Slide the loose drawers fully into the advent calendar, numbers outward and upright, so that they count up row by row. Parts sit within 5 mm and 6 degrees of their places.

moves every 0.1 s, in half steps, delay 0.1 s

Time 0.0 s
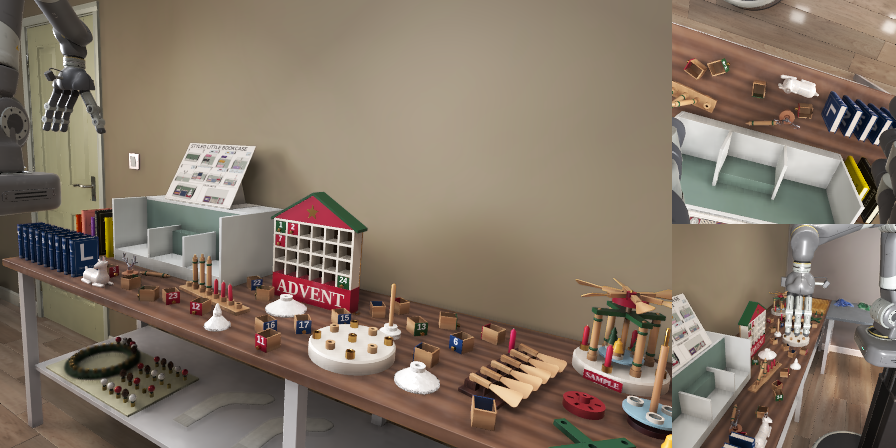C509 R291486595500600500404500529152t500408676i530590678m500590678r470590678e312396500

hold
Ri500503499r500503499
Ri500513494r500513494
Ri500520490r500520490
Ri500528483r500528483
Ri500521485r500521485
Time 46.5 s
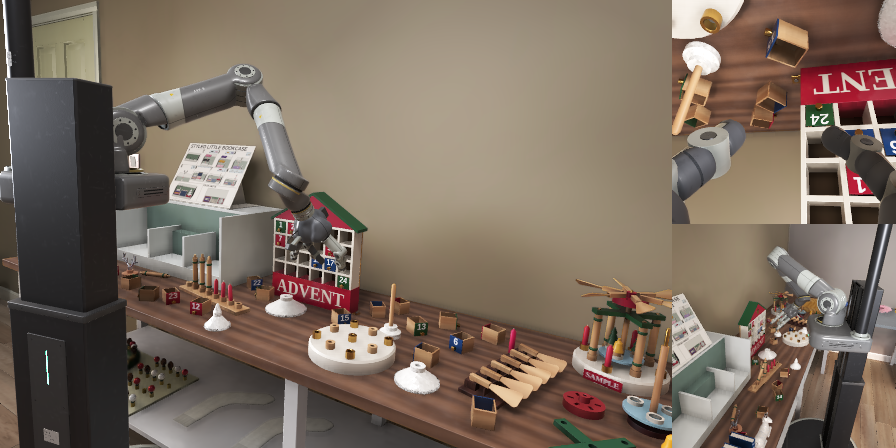C509 R502573545545582536436502577061t500457676i530625657m500541678r470623659e427450580

R545486451497538499500e499500503
R546486448497538499500e501504502
R547486447496536500500
R546488446496536500500
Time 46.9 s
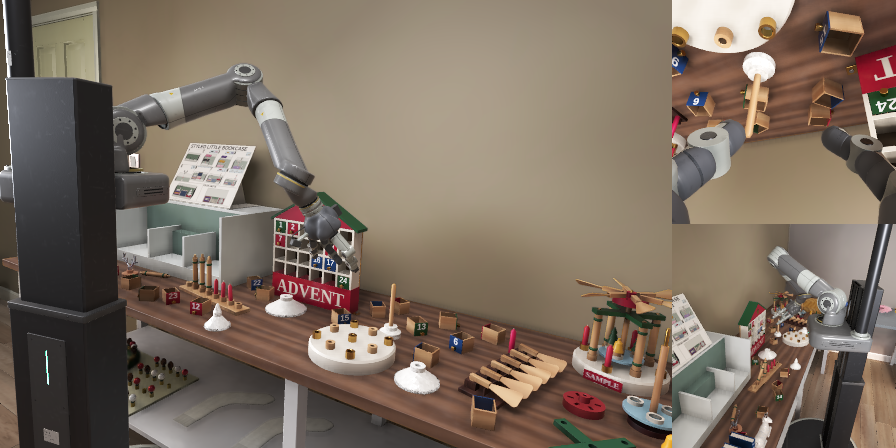C509 R512570534553582520461503592061t500457676i530625657m500541678r470623659e428450580

R548490445497538502500
R550494444497538502500
R554498443497536502500
R556504447495536503500e519530493
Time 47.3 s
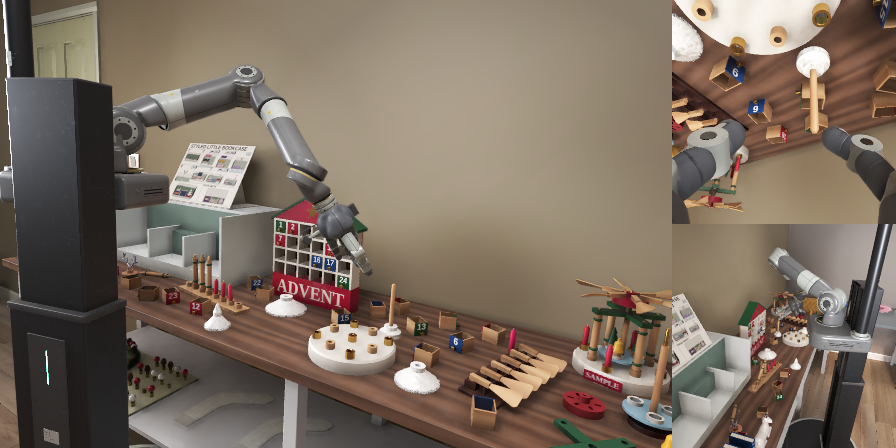C509 R523568521555584503488504599061t500457676i530625657m500541678r470623659e431453577

R558510450495538503500e524538493
R561516453498538504500e527540486
R563524457498536504500e532552480
R562532460498534504500e535560476
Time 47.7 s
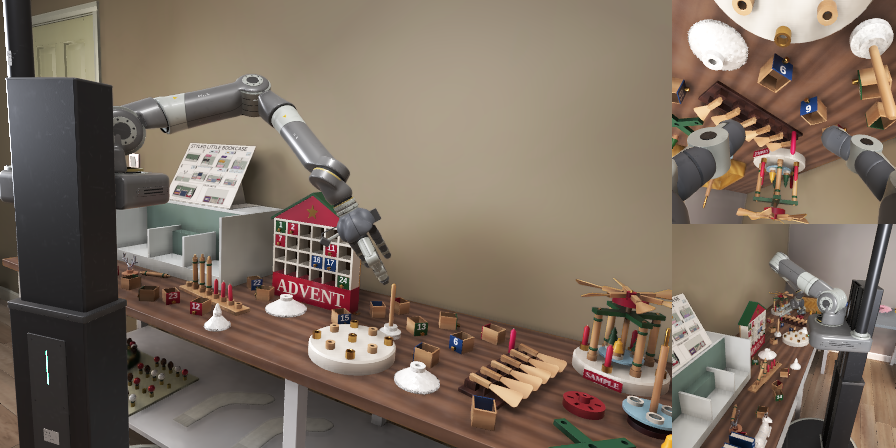C509 R535571511551585488513506599061t500457676i530625657m500541678r470623659e437462574

R562534467498532504500e532564476
R560538475498532504500
R558548483499530503500
R551560495499528503500
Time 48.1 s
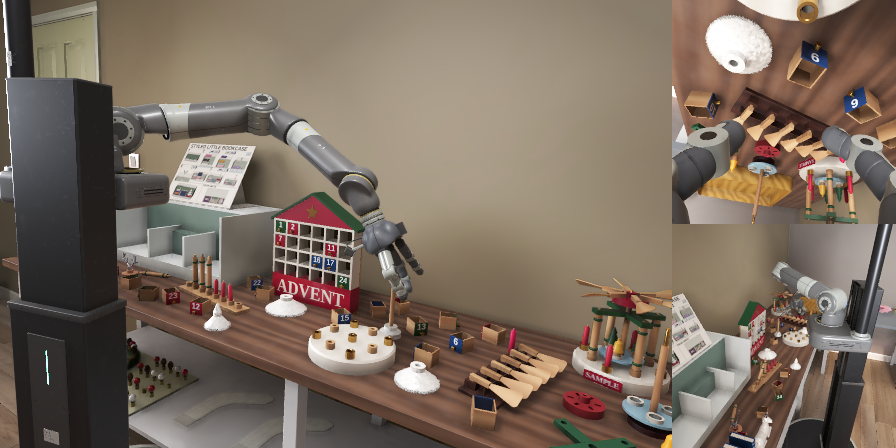C509 R550581503543587474539508592061t500457676i530625657m500541678r470623659e444480569

R534566514499522503500
R518568533501516502500
R503560543500508500500
R494552539
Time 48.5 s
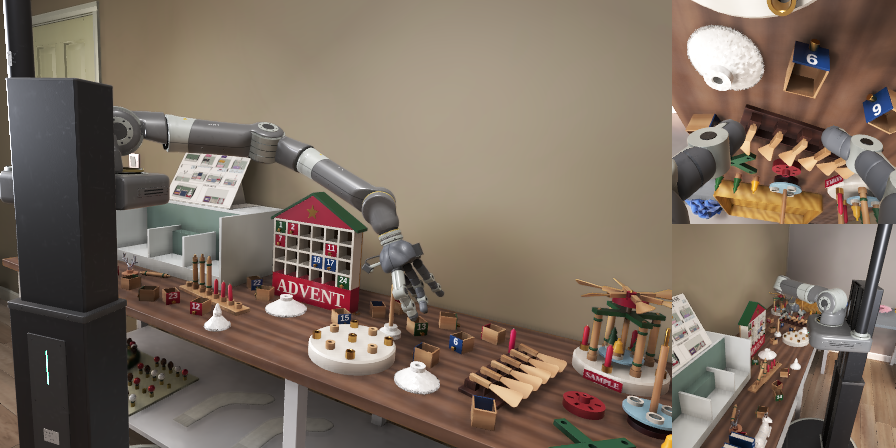C509 R555595509537587469551509586061t500457676i530625657m500541678r470623659e445497567

R498540523
R502532508
R503518498
R502506499
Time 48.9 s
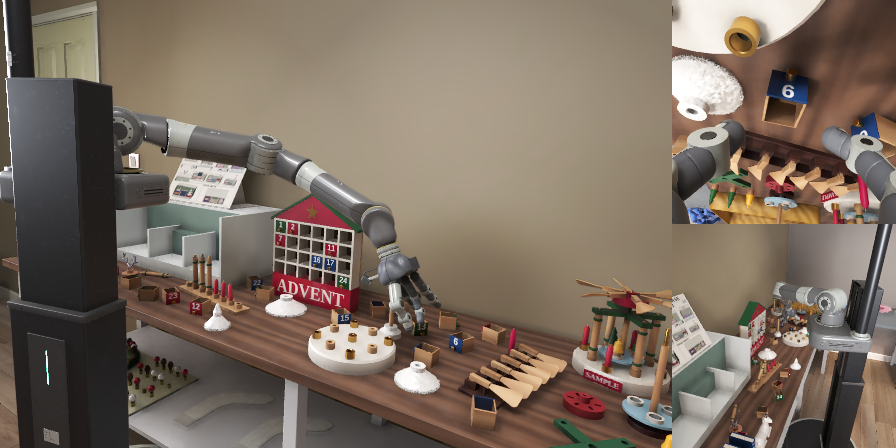C509 R555602512538587468550509586061t500457676i530625657m500541678r470623659e445502567

hold
hold
R505520497
R512542493m500499500r500502498
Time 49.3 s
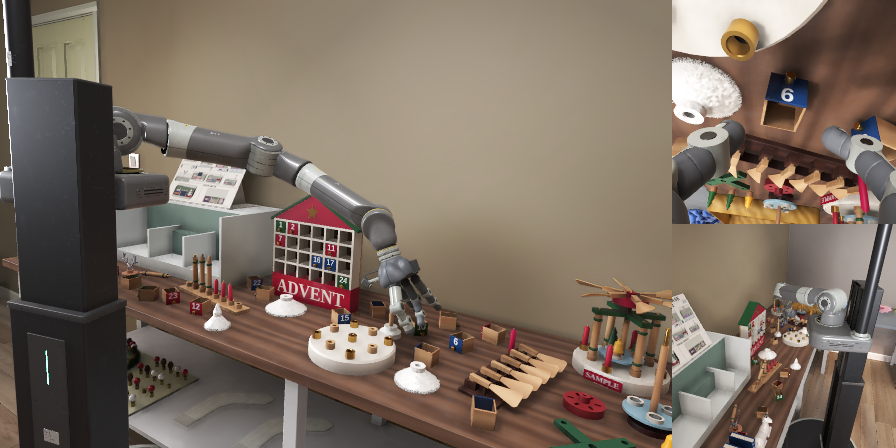C509 R555602512538587469550509586061t500457676i530625657m500541678r470623659e445503566

R515552486t500504500i500498502m500493499r500501499
R516548488t500503500i500500501m500497500r500502498
R513542490t500506499i500498501m500491498r500502498
R509532492t500515497i500496504m500479495r500499501
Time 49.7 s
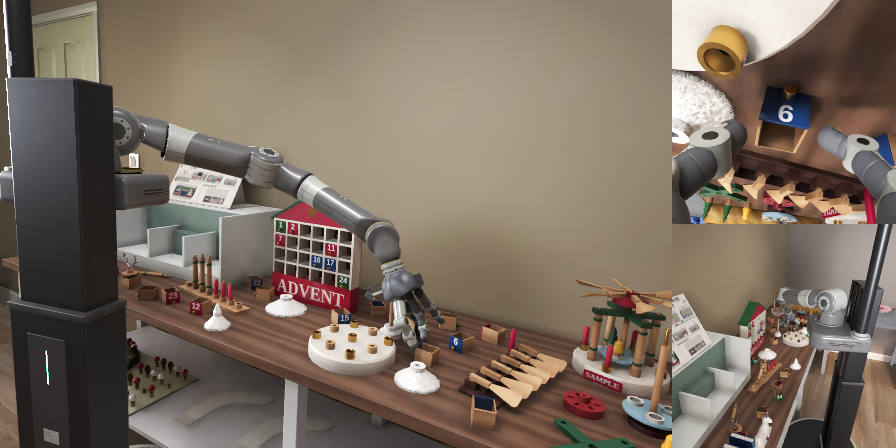C509 R558613509537587469550509586055t500459676i530625657m500537678r470622660e447513557

R504516495t500503500i500501499m500496500r500503497
Rt500497501m500507502r500504496
Rm500511502
Rt500498501m500498501
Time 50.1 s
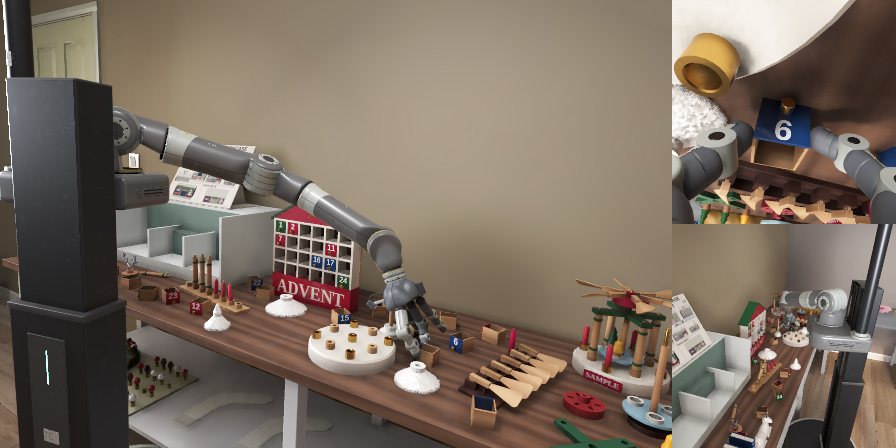C509 R559616508538587469550509586048t500463675i530624658m500533678r470621660e447515555

Rm500489500
hold
Rt500501500m500497500
Rt500514497i500497503m500485495r500502498
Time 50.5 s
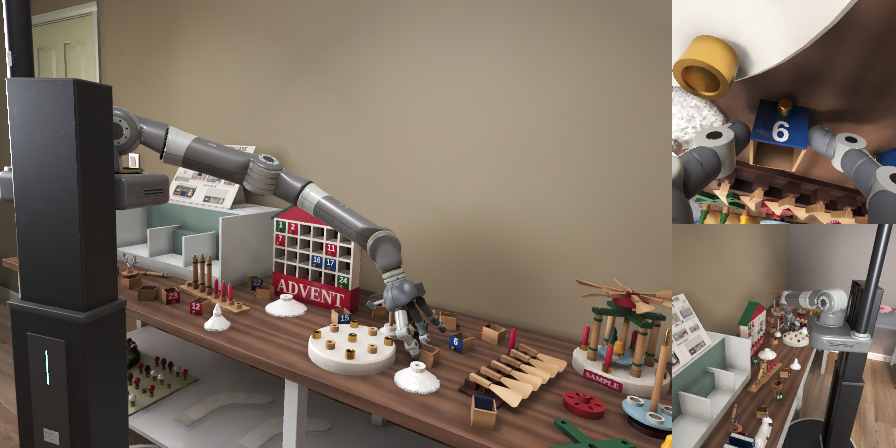C509 R559616508538587469550509586042t500461676i530625657m500527678r470621661e447515555

R500500500t500526493i500493506m500470487r500499501
Rt500533489i500493506m500459479r500495504
Rt500530489i500492506m500458479r500493505
Rt500531489i500492506m500456478r500492506
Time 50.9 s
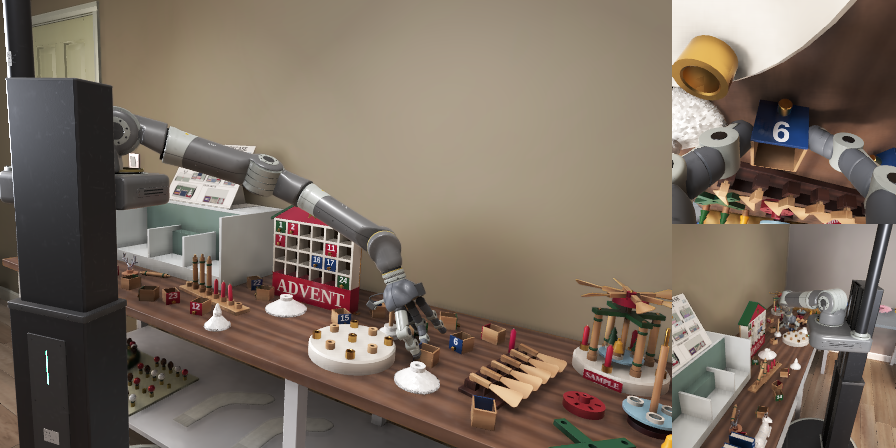C509 R559616508538587469550509586037t500466675i530618662m500526677r470617664e447515555

Ri500492506r500492505
Ri500492505r500492505
R500496500i500492505r500493504
R500476500i500493504r500493504
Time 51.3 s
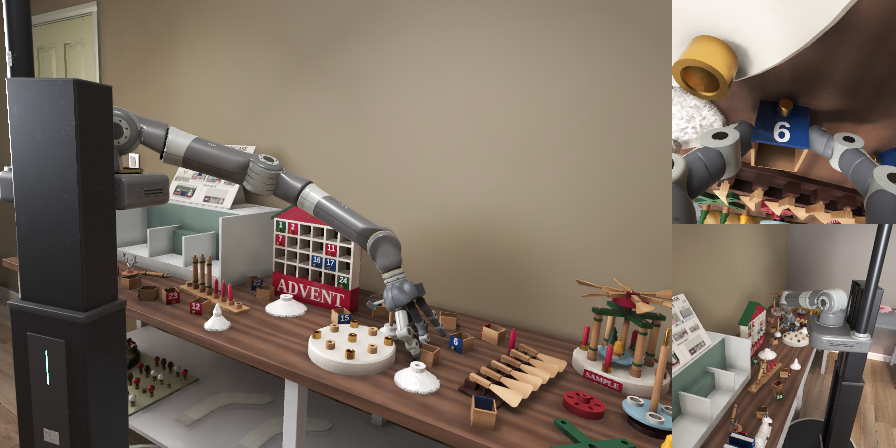C509 R559616508538587469550509586037t500466675i530608670m500526677r470607670e447515555

R498452501500498500500i500493504r500493504
R498426504500496500500
R494408506500494500500i500495503r500496502
R489396509500490500500
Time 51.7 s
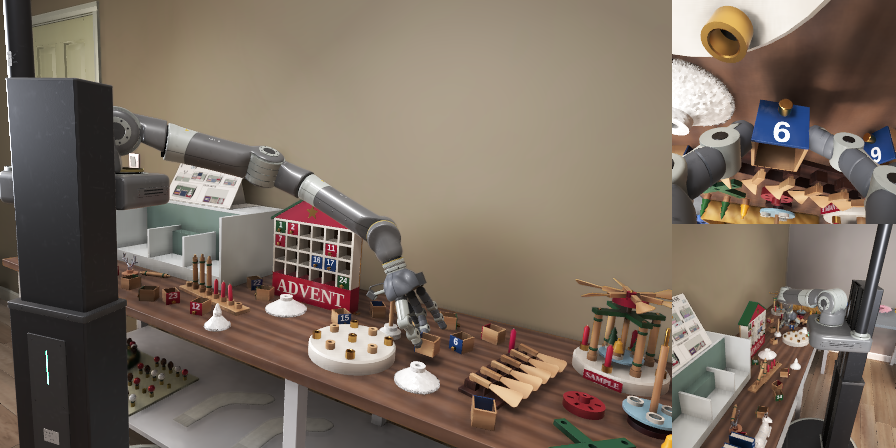C509 R559601509539587470548509588037t500466675i530600674m500526677r470599675e447503562

R481394512501484502500
R475396517502476503500i500499500r500498501
R469404522500468504500
R461418529499464503500
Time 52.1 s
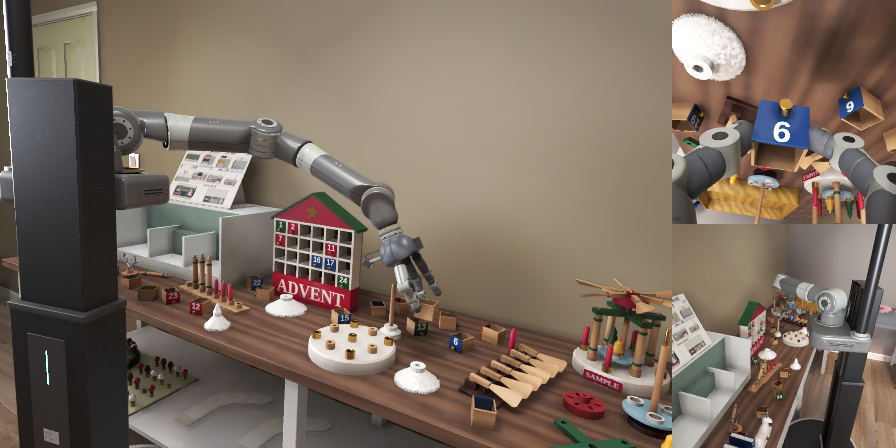C509 R555581512543587477534508594037t500466675i530598675m500526677r470597676e443480570

R452434532499464503500i500498501
R440452539499462503500
R430466543499462503500
R421478547501462502500
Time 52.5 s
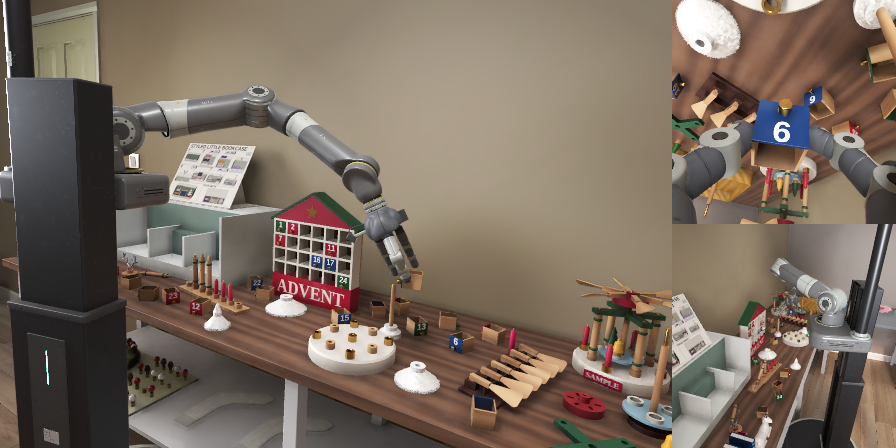C509 R541568521547588491503509600037t500466675i530596676m500526677r470597676e436459574

R412486552501462502500
R409494554501462502500
R407502555500464500500
R405506556500464500500
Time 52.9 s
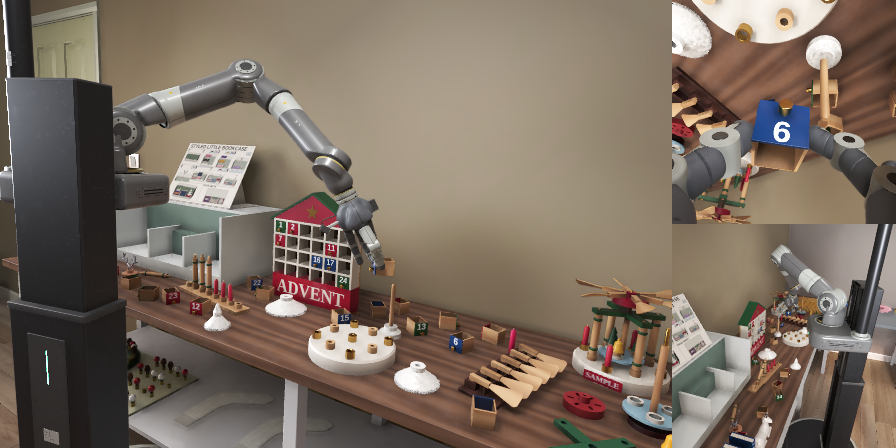C509 R521566534548588504474509596037t500466675i530596676m500526677r470597676e426443576

R404508554501464502500e461468521
R407508555501464502500
R408508557500464500500
R409508558502464499500
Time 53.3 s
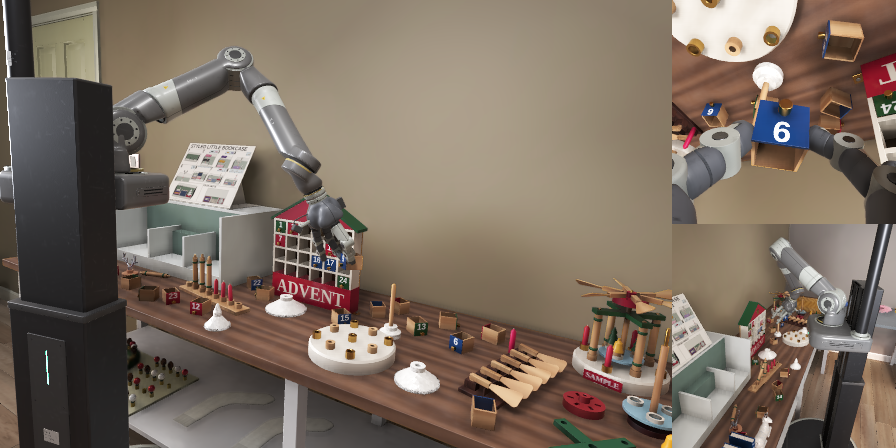C509 R500568546545588517449509586037t500466675i530596676m500526677r470597676e417437581

R410508560503464501500
R414506562501462502500e465486519
R416506566500462500500e464490522
R418506569502462499500e466490521
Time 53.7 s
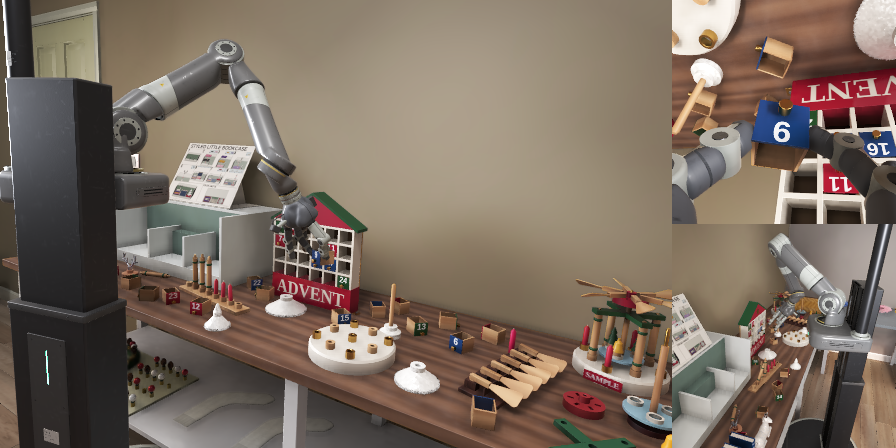C509 R483569558540587528430509571037t500466675i530596676m500526677r470597676e409433585

R424506570503462501500
R435506578503464501500
R450504587503468501500
R477504585500476500500
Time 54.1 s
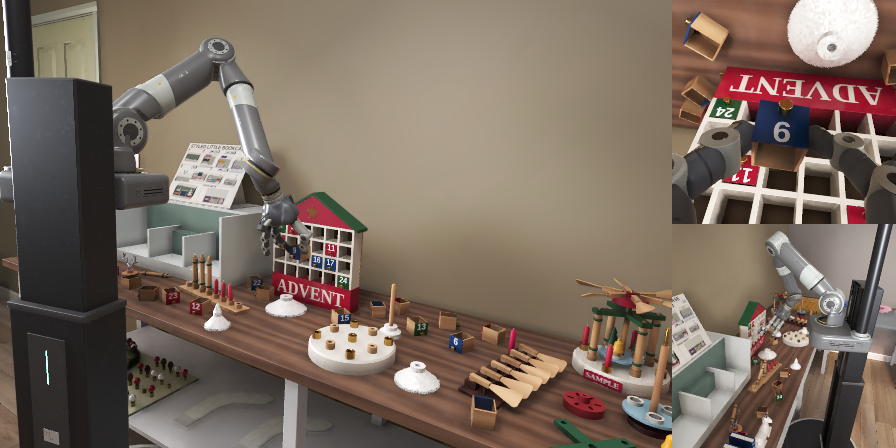C509 R467570575531587539413509549037t500466675i530596676m500526677r470597676e401431589

R503502573500484500500
R516500556
R518500536e495508510
R510500517e498508508
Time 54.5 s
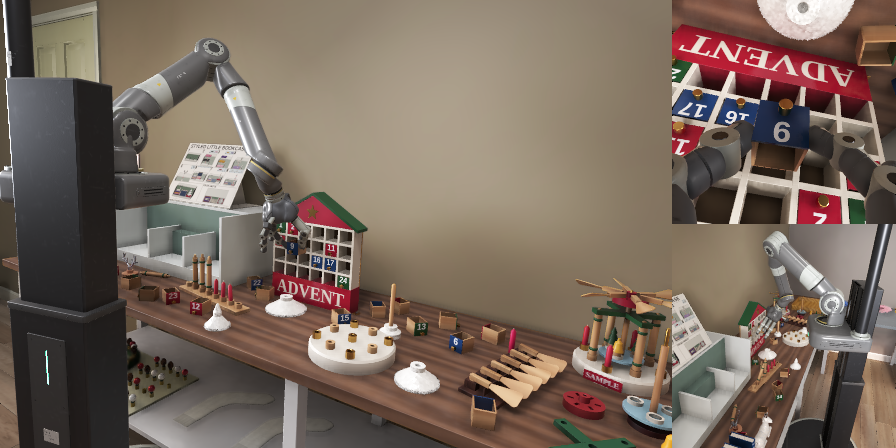C509 R468570590527587542409509540037t500466675i530596676m500526677r470597676e398432593

hold
hold
hold
hold
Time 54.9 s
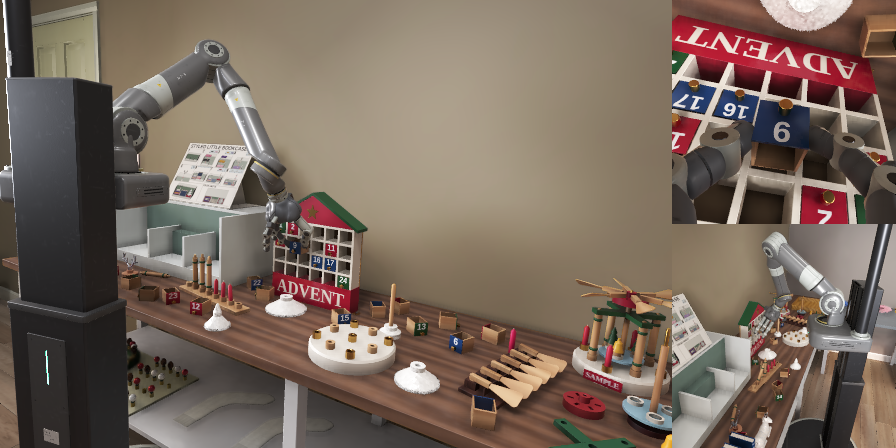C509 R468570591527587542409509540037t500466675i530596676m500526677r470597676e398432593

hold
R501498502501504502500
R500498504502508503500
R502500508502506503500
R504500510
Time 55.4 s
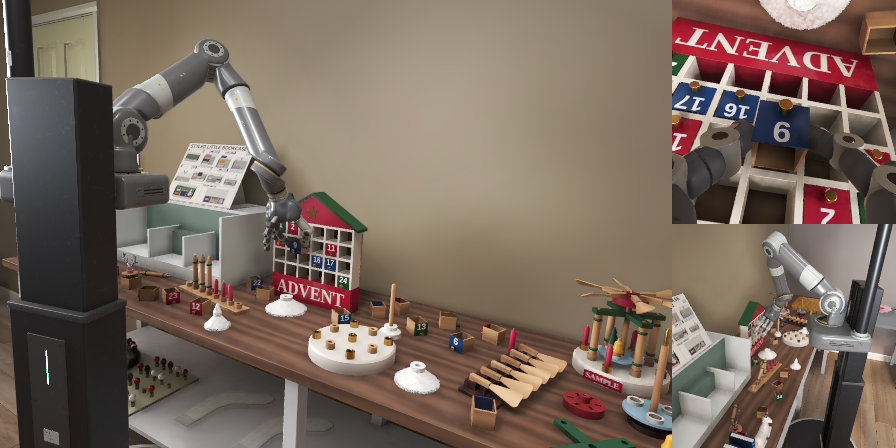C509 R468570592527587542410507544037t500466675i530596676m500526677r470597676e398432593

R506500510
R506500510
R506500510
R506500510
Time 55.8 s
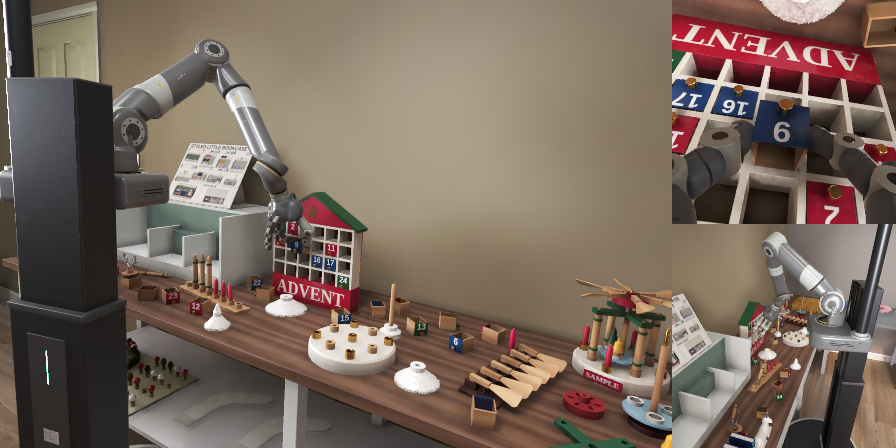C509 R470570594527587542410507544037t500466675i530596676m500526677r470597676e398432593

R505500509
R505500509
R506498510
hold
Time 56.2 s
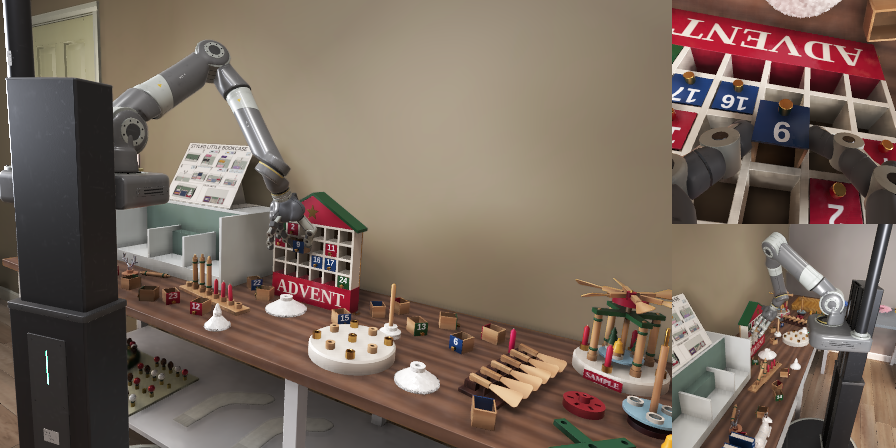C509 R471570596527587542410507544037t500466675i530596676m500526677r470596676e398433593

R500498504500502500500
hold
hold
R500500500500500500500
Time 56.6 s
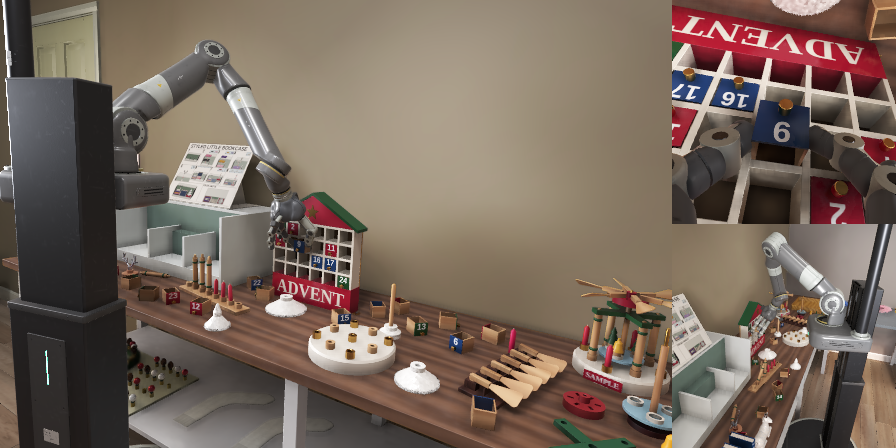C509 R471570596527587542410507544037t500466675i530596676m500526677r470596676e397432593

hold
hold
hold
Rt500529490i500499500m500458479r500501499
Rt500514496m500478492r500500499
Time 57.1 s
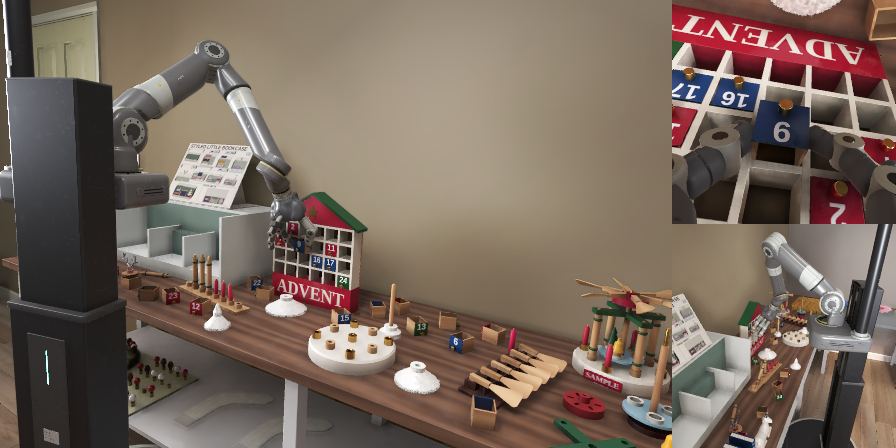C509 R471570596527587542410507543037t500466675i530595676m500526677r470595676e397433593

Rt500499500i500501500m500500501r500501500
Rt500498500i500501500m500501500r500500501
Rt500497500m500502500
Rt500497500m500502499r500499500
Rt500494500i500509495m500508500r500509495
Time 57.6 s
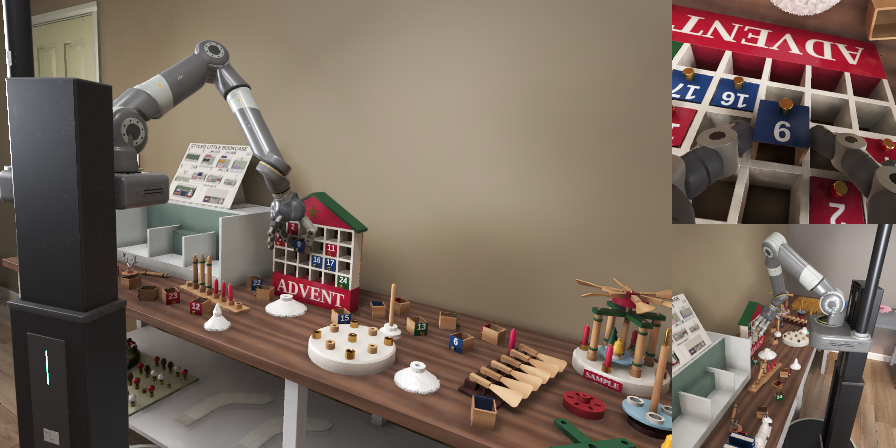C509 R471570596527587542410507543043t500463675i530596676m500529678r470596677e397432593

Ri500516491m500508500r500521487
Rt500498500i500520487r500521486
Rt500501500i500518487r500522485
Ri500512490r500521482
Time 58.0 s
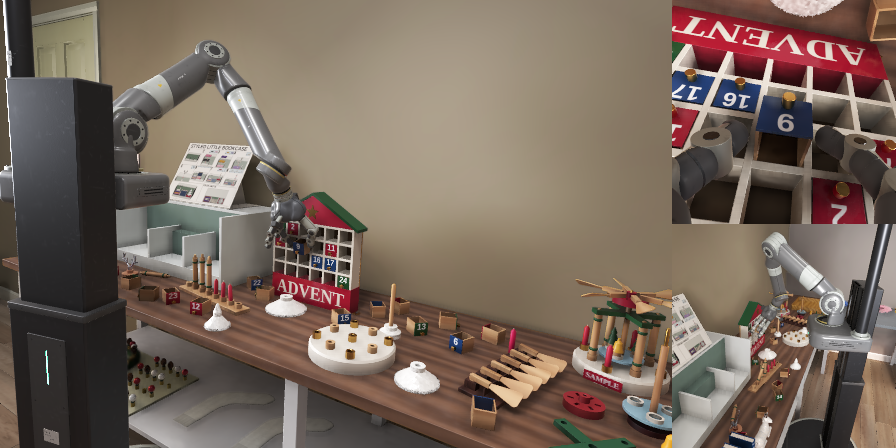C509 R471570596527587542410507543055t500459675i530616664m500537678r470616664e397433593

R494500490i500508493r500513489
R485500472r500504497
R475500464500498500500i500503498r500498502
R468502468502496499500
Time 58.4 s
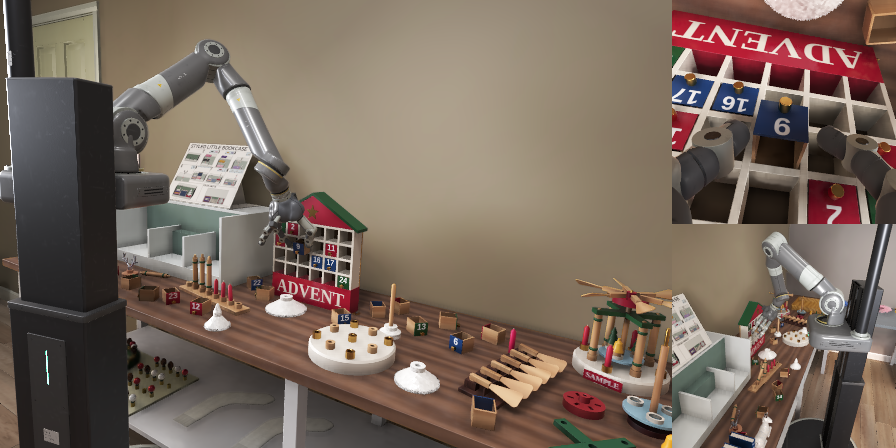C509 R469570593527587542410507543054t500460675i530623658m500537678r470627654e398431592

R469504484500492500500
R471506499500488500500
R477506512501488502500
R485506518501490502500
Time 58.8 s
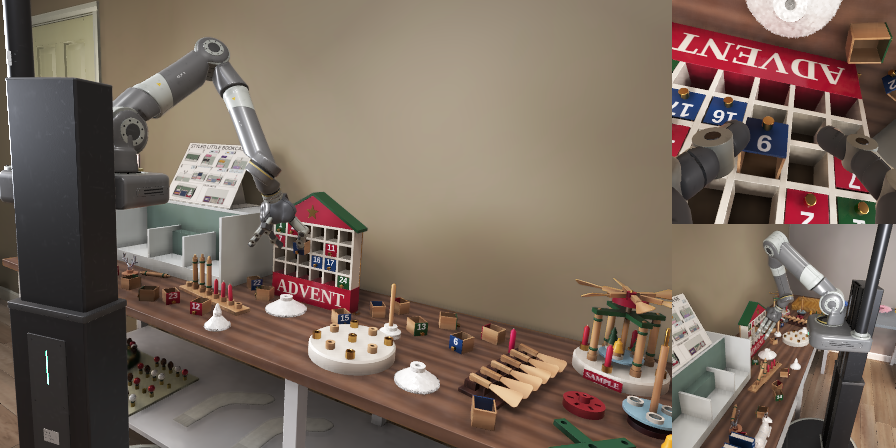C509 R462571590524586544407507537054t500460675i530625657m500537678r470625656e398431592

R501504528500494500500
R514500534
R519496535
R521496534
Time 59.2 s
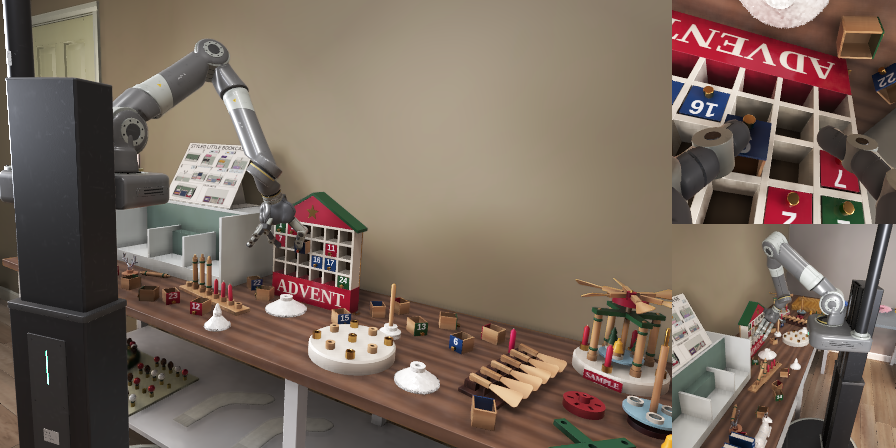C509 R464572597522586545406507534054t500460675i530625657m500537678r470625656e397432593

R516498526
R510500517e495506508
R505500509e495506508
hold
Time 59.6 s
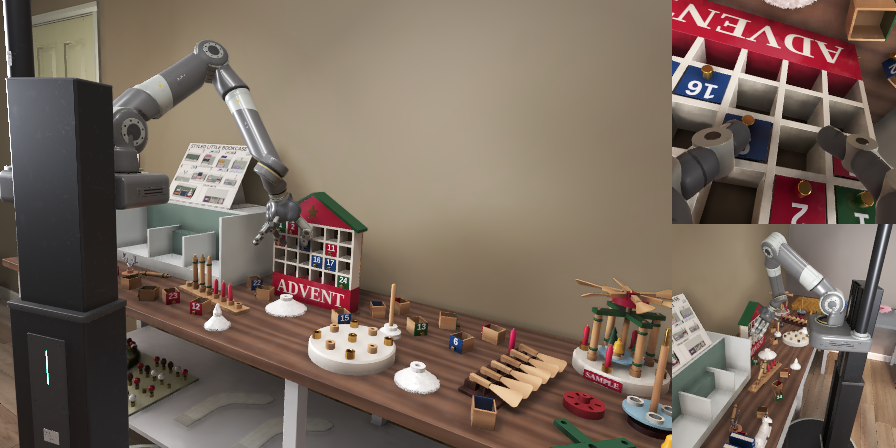C509 R466571601522587545406507534053t500462675i530625657m500537678r470625656e396433595

R502500503500498500500t500499501
hold
Rt500497501m500501500
R491500496500494500500t500492501m500504500
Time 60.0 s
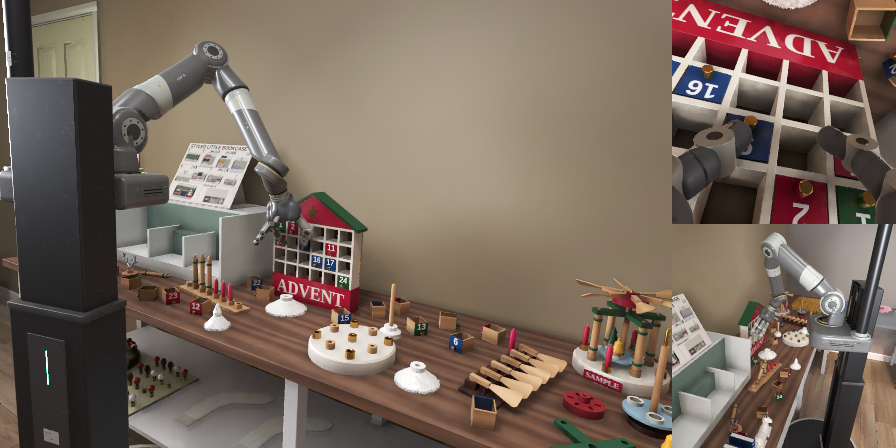C509 R466571601522587544406507534052t500462676i530625657m500537678r470625656e396433595

R472500482501488502500t500491501
R455500473501480502500t500494500
R443500476503470501500t500499500m500502500
R438500484504466502500
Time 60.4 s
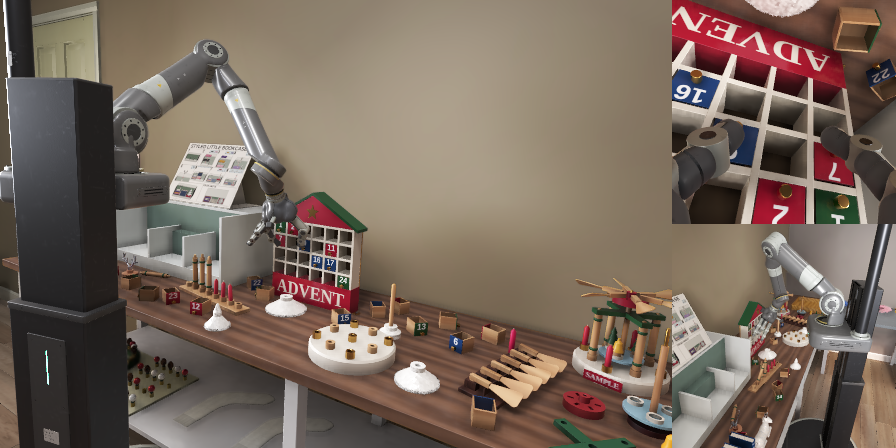C509 R459571597516587547403506523063t500454676i530625657m500541678r470625656e397432593

R440500490502464503500
R441500492499462503500
R441500492499462503500
R442500493502464503500e498506508
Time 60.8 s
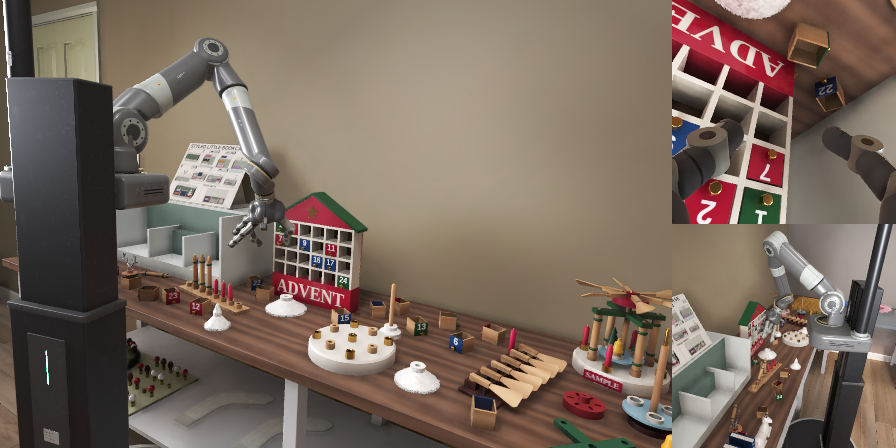C509 R443571595500586550400505491063t500455676i530625657m500542678r470625656e397431592

R443500495502464503500e496506509
R444500497500462504500
R445500499500462504500
R445500499499464503500
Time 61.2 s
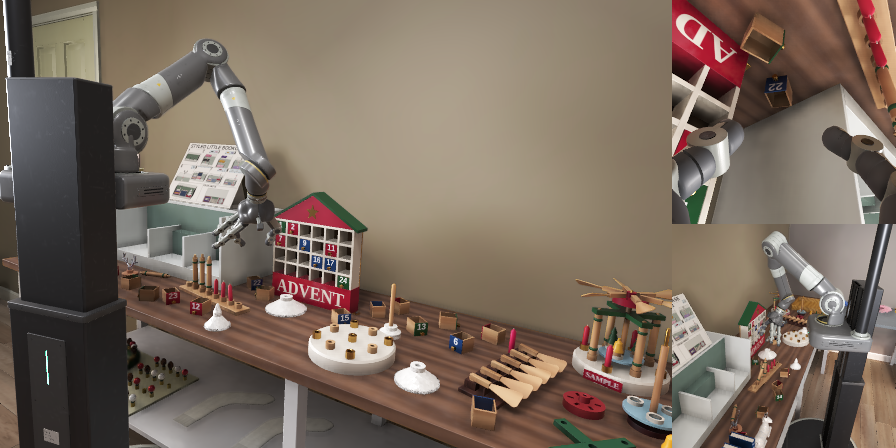C509 R430571594483586549407503464063t500455676i530625657m500542678r470625656e395432594

R443502500499464503500
R442502501499464503500
R443504500498464504500
R443504500497464502500e467508523
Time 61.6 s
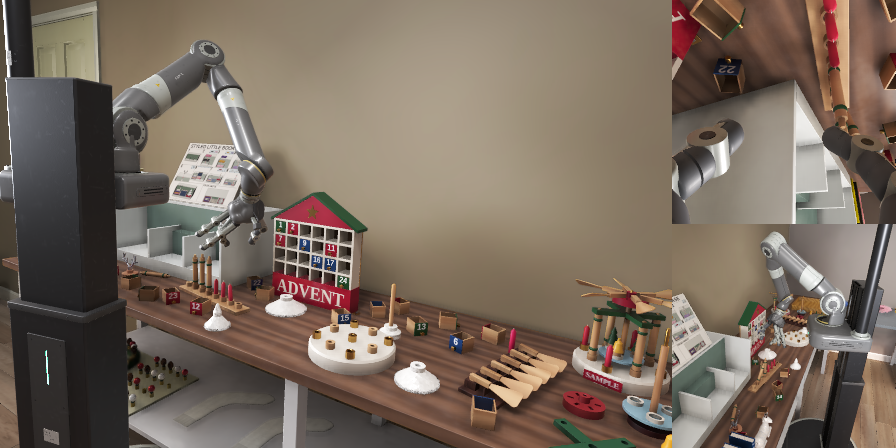C509 R419572594471586543418501443063t500455676i530625657m500542678r470625656e391432597

R443504502498462501500e463508523
R443504502498462501500e460506520
R443506502497464502500
R443506502496464500500
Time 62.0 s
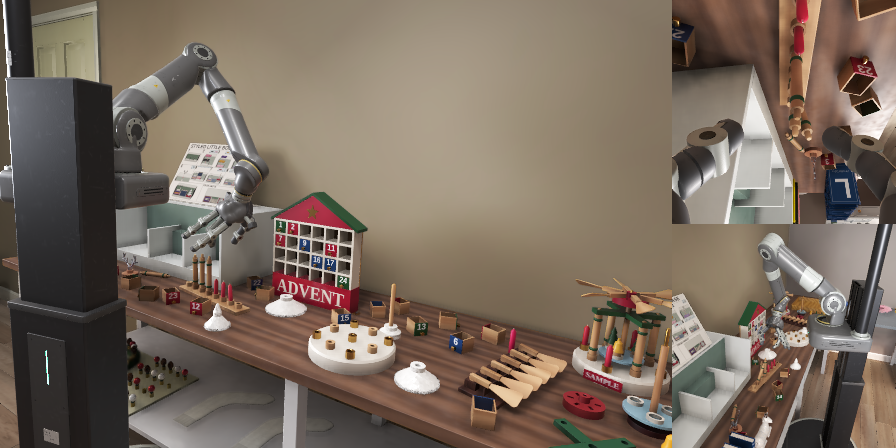C509 R405573594459586529440499420063t500455676i530625657m500542678r470625656e382434601

R441506503497464499500
R441508503497464499500
R444508504497464499500
R451506504497468499500
